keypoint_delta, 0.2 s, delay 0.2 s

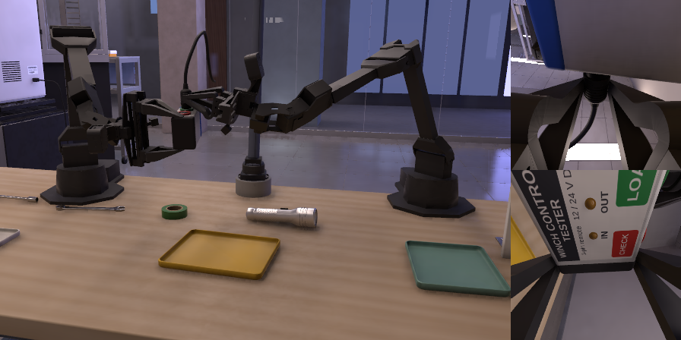R -151 161 918, 93 3 -37, -1 -99 -11, 65. L -134 94 973, -97 -20 14, -16 10 -98, 23. Camera 395, 0 25 97, 100 -1 0

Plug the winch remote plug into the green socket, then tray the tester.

R500500500500495500500506501 L500500500502499510498501490
